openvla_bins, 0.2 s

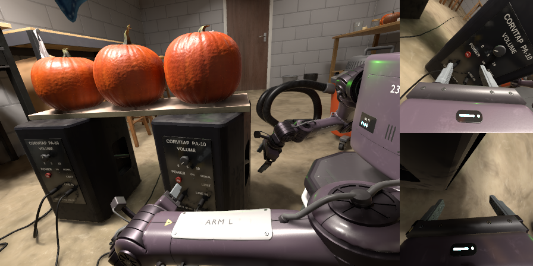R 290 130 880, -23 65 73, 18 -71 69, 110. L -89 188 541, 17 -15 97, 66 -72 -23, 64. Camera 633, -9 -93 -35

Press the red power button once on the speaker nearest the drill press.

done
